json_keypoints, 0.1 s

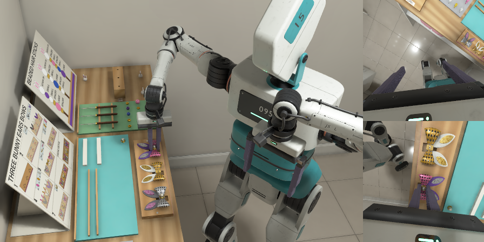R 213 -409 39, 0 0 -100, 75 -66 0, 17. L 347 136 358, 0 0 -100, 0 -100 0, 128. Base. Camera 1140 437 1235, -60 -47 -65, -64 77 4
{"right": {"points": [213.2, -409.1, 159.1, 199.4, -397.2, 39.0, 227.0, -421.3, 39.1]}, "left": {"points": [347.3, 136.0, 477.7, 347.2, 62.0, 357.7, 347.2, 210.0, 357.7]}, "base": [0.0, 0.0, 0.000]}

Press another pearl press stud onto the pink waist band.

{"right": {"points": [213.3, -409.2, 163.0, 205.6, -402.7, 43.1, 220.7, -415.9, 43.0]}, "left": {"points": [347.0, 136.1, 478.2, 347.0, 62.1, 358.2, 347.0, 210.1, 358.2]}}
